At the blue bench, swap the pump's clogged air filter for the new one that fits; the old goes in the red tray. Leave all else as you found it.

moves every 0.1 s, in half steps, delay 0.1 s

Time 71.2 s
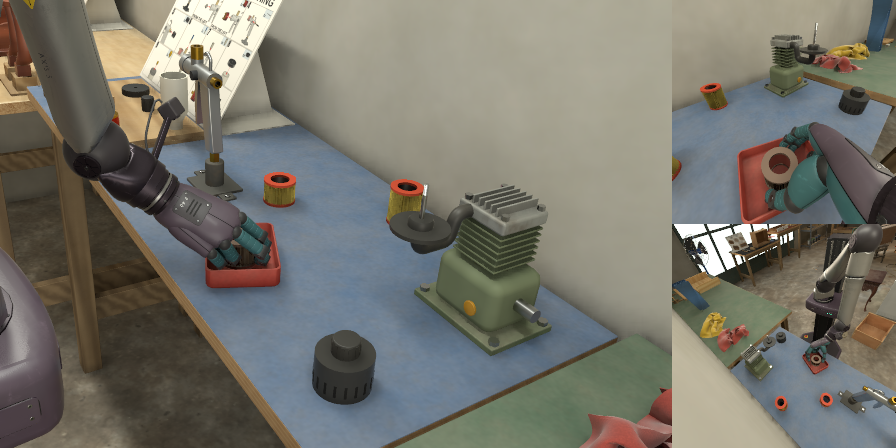C528 R475623458528580552588500452061t515509625i524585626m506585626r490541565l479539559e424499422

R500462498
R502434500
R503414503500498500500t500494500i500507500m500506500
R508416517502490500500t500493500i500508500m500507500
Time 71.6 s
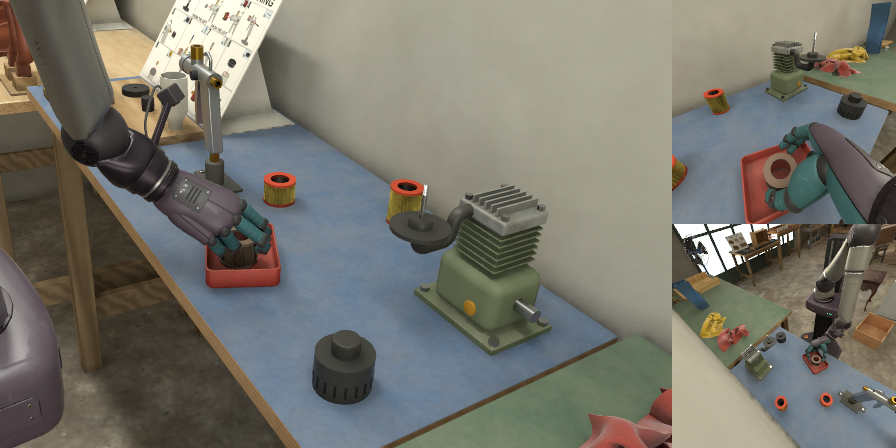C528 R475617459528580552588500452061t515509625i524585626m506585626r490540566l479539559e424495418

R512430532502480500500
R518456549502468500500
R524476562502460500500
R527490567504454499500t500499500
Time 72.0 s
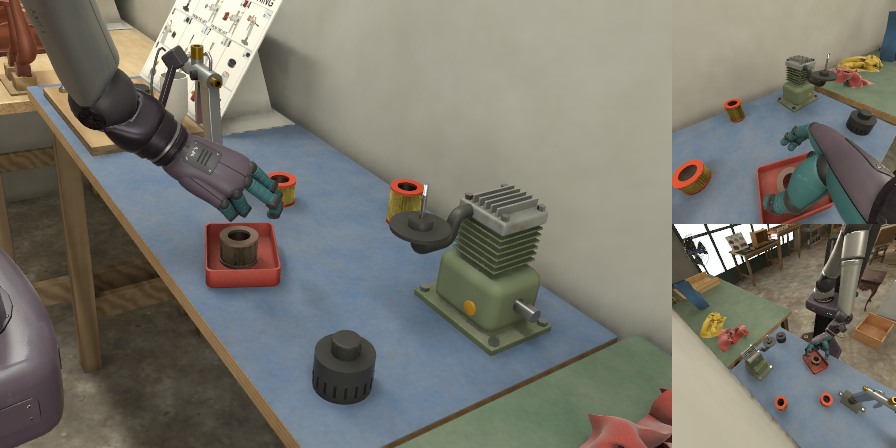C528 R477606464522580556593500462075t515502625i524592626m506592626r490540566l479539559e425488407

R528496573504452499500
R528498573504452499500
R528500573502452501500
R528502573502452501500
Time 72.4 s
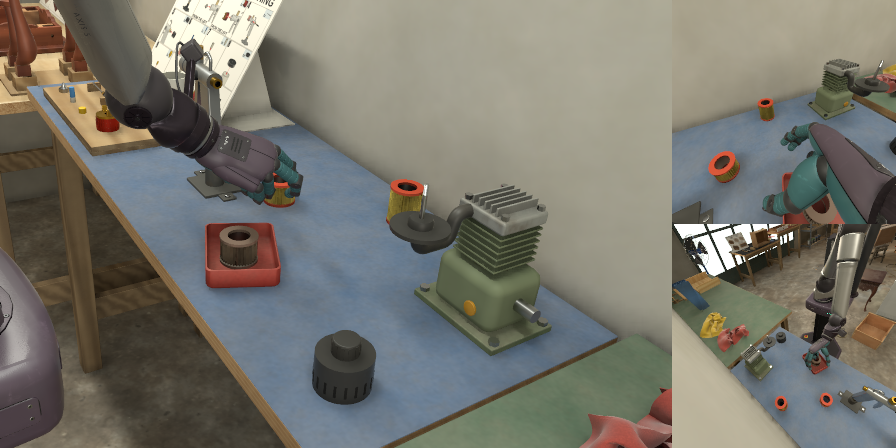C528 R481606476508579561599500487076t515501625i524593626m506592626r490540566l479539559e429489408

R529502575504452501500
R529502577504452501500
R527500578504452501500
R527500578504452499500
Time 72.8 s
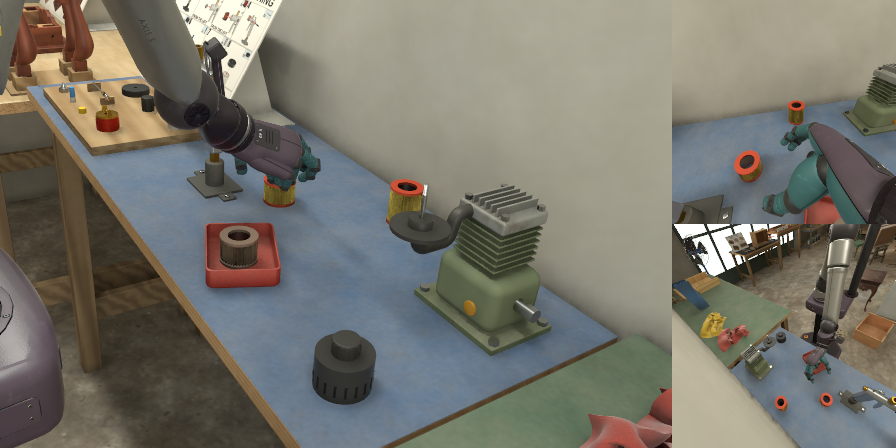C528 R485606489491578561599501513076t515501625i524593626m506592626r490540566l479539559e439492410

R527500576504454499500
R527500566504460501500
R521498550504468501500
R514496532
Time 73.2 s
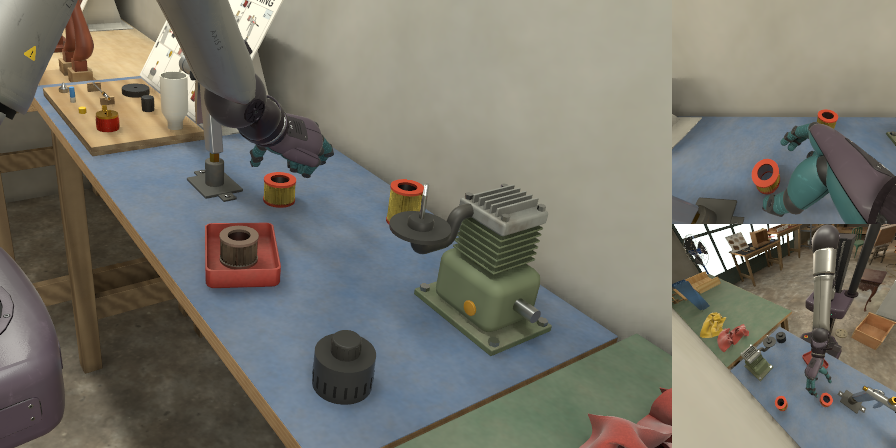C528 R489607500477578558593500537076t515501625i524593626m506592626r490540566l479539559e455497409

R506496517502488500500
hold
hold
hold
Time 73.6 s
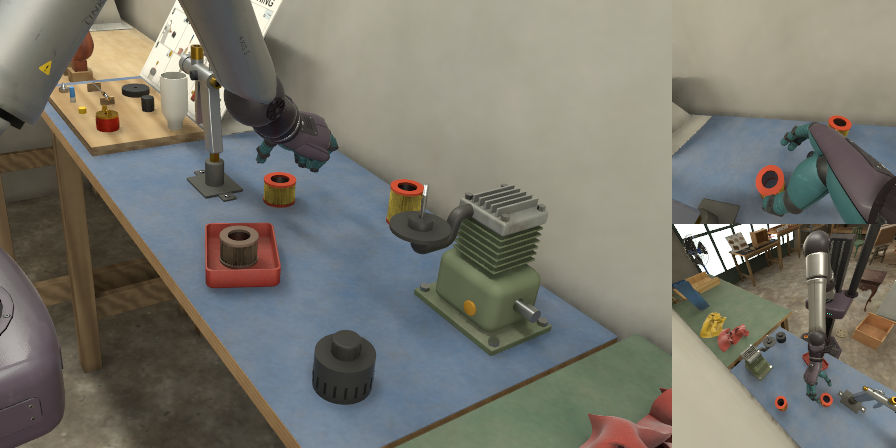C528 R490606504473577557590500543076t515501625i524593626m506592626r490540566l479539559e462500407

hold
R495512505
R491526515
R484548527
R481562531502500501500
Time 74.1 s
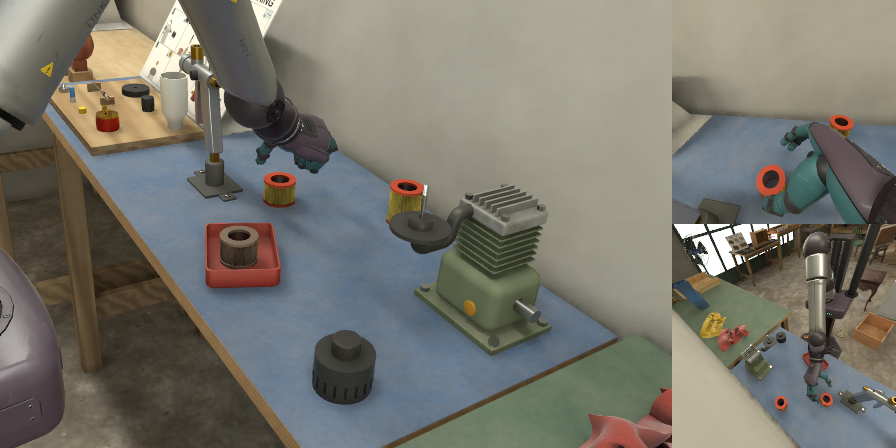C528 R489608505472577557590500543076t515501625i524593626m506592626r490540566l479539559e463501408

R484570527
R491566515
R495556505
R498542500
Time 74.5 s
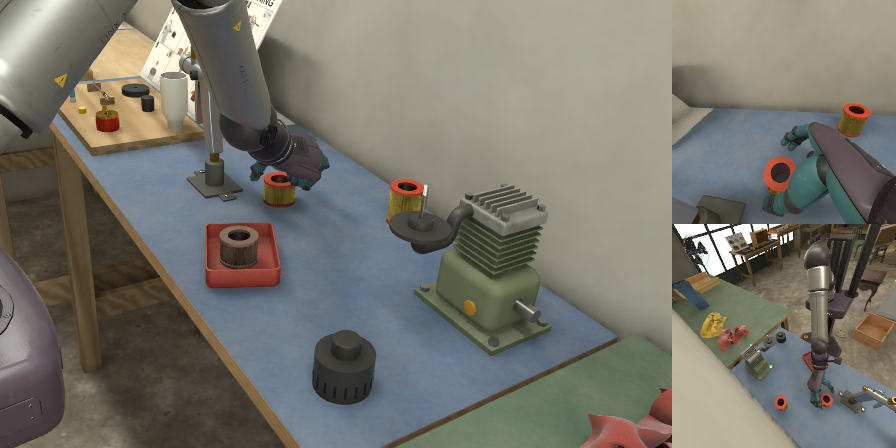C528 R487618509472577558590500543076t515501625i524593626m506592626r490540566l479539559e465509415

R498526499
hold
hold
Rt500505500i500496500m500494500
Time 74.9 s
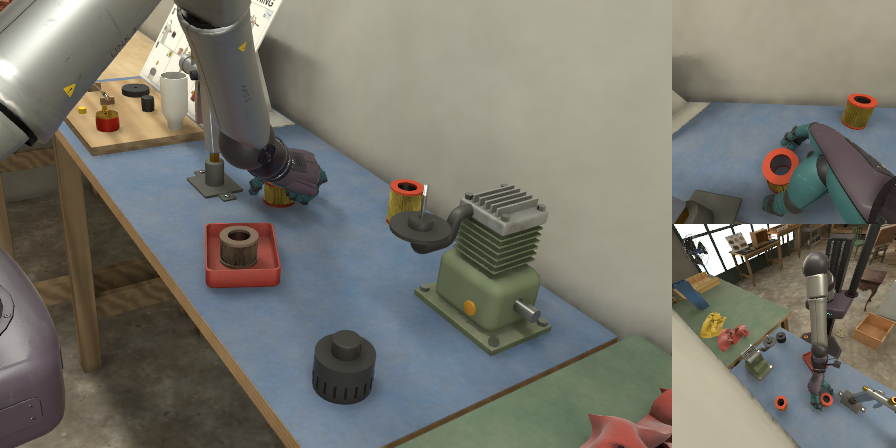C528 R487624510472577558590500543076t515501625i524593626m506592626r490540566l479539559e467513418

Rt500511500i500490500m500488500
Rt500511500i500490500m500488500
Rt500511500i500490500m500488500
Rt500510500i500489500m500495500
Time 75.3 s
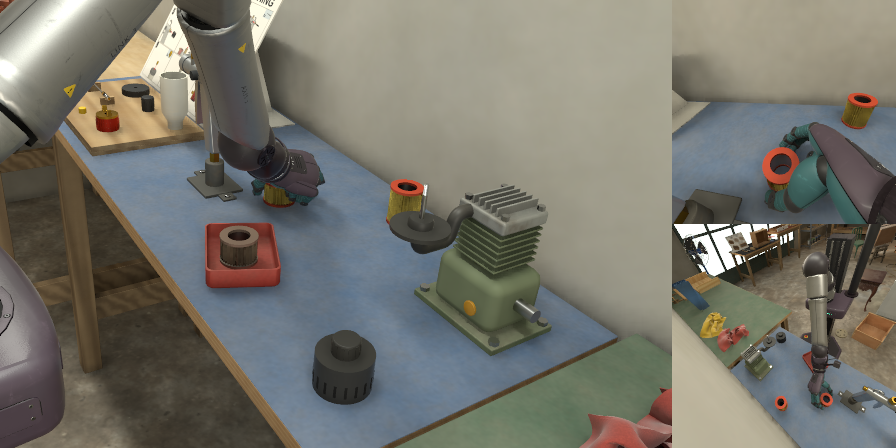C528 R487624510472577558590500543058t515510625i524584626m506582626r490540566l479539559e467513418

Rt500508500i500495500m500494500
Rt500497500i500495500m500500499
Rt500504499i500497499m500495498
Rt501511498i499494499m500492498r500500497l500500498
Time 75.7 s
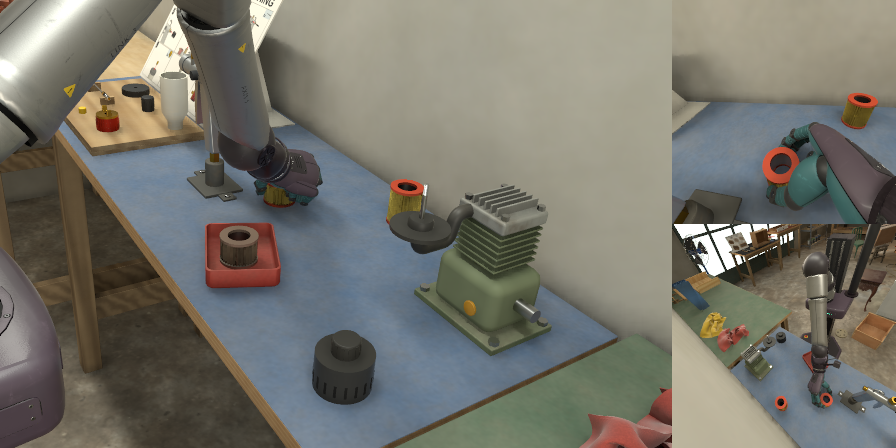C528 R487624510472577558590500543049t515513625i524576626m506578626r490540566l479539559e467513418

Rt501519497i499494499m500491498
Rr500500497l501500497
Rt501519497i499492499m500489498r500500497
Rr500500497l501501498
Rr500500497l500500498
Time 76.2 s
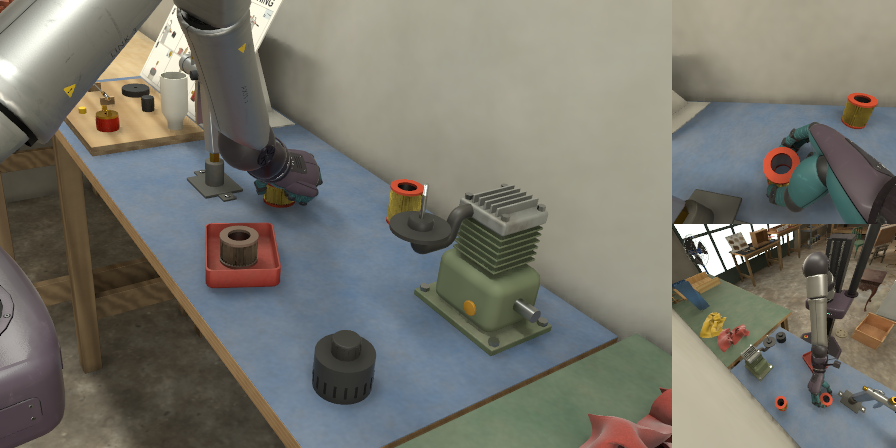C528 R487624510472577558590500543046t516515624i524575625m506576625r490540562l479539556e467513418

Rt500518497r500500497l500500498
hold
Rr500501497l500501498
R500496498
R500484498
R501466498r499501499l500501499
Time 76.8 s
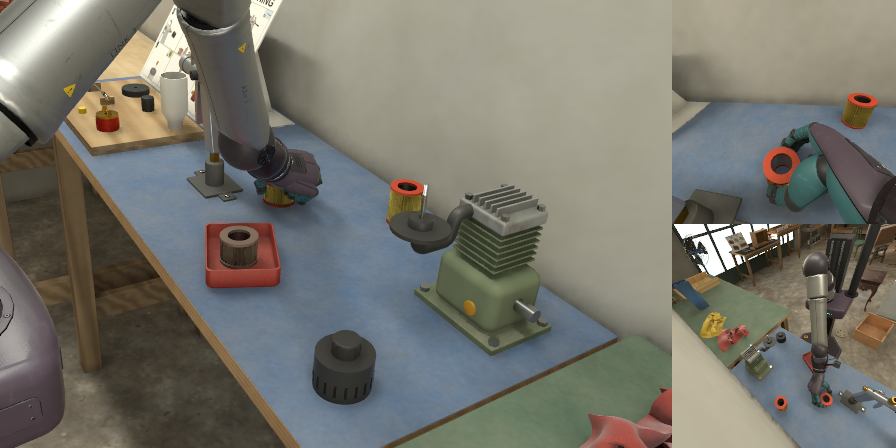C528 R487624510472577558590500543046t515514624i523575626m506576626r491541557l479541552e467513418

R502444493
R505422488500502500500
R513402470500512500500r500502499l500501499
R523386451500522500500
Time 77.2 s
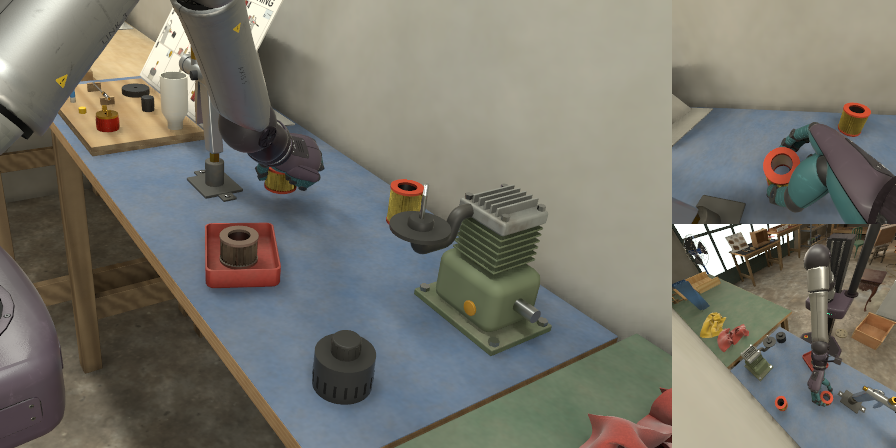C528 R487615509472577558590500543046t515514624i523575626m506576626r490541557l478542552e465508415

R531380433500530500500
R537378423498532500500
R539378418498534500500
R539378418498534500500
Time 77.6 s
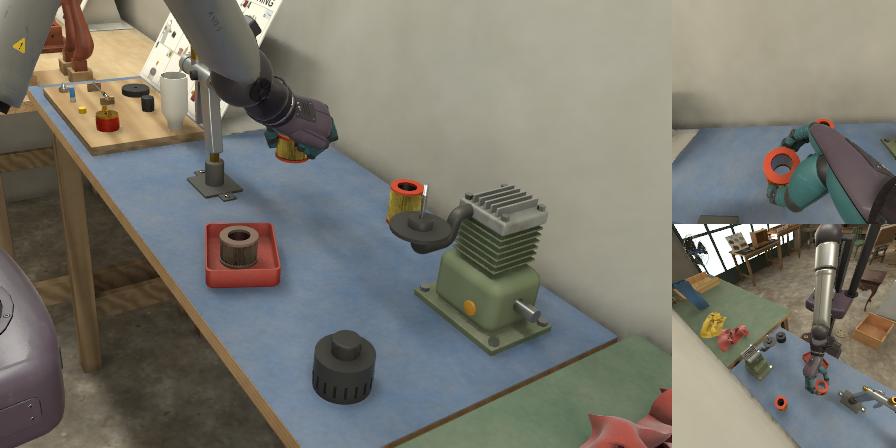C528 R492597499482577561596500529046t515514624i523575626m506576626r490543556l478542551e452495407

R541386416500534500500
R541396416500534500500
R547408406500534500500
R553416396500534500500
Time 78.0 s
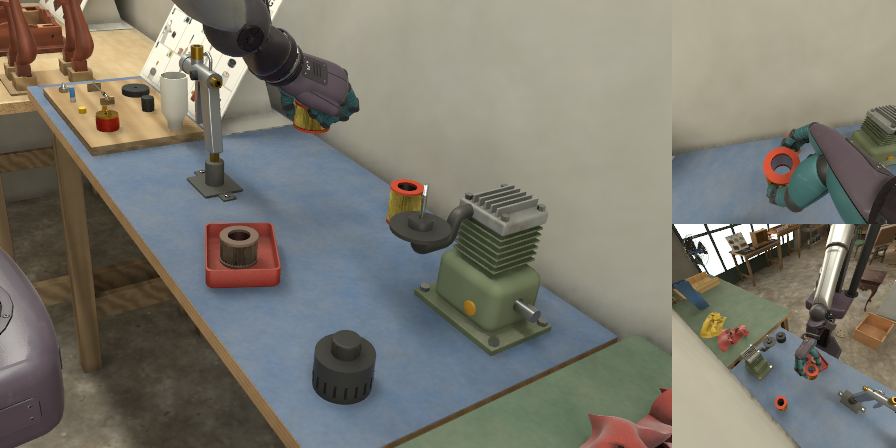C528 R499580486493577563599501510046t515514624i523575626m506576626r490543556l478542551e433485399

R560432384500536500500
R564448377500536500500
R567466370500534498500
R568480368500532498500
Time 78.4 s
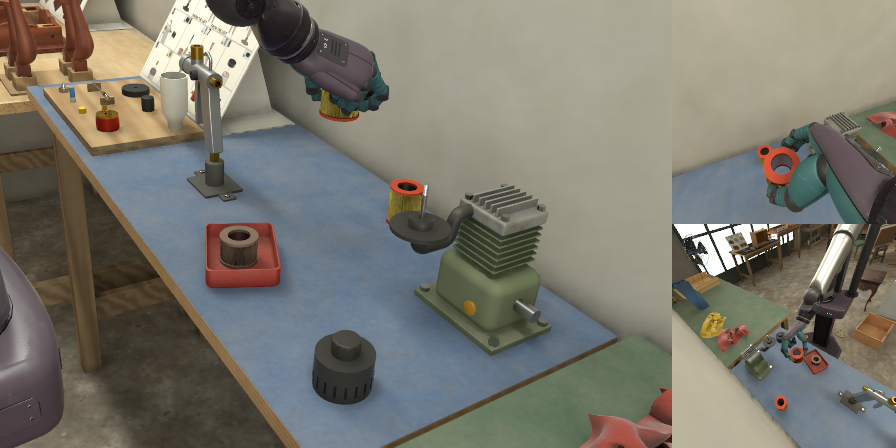C528 R509570469505577563600501492046t515514624i523575626m506576626r490543556l478542551e418483395

R570492365498532499500
R572498365498532500500
R570500365498532500500
R570500365500532500500
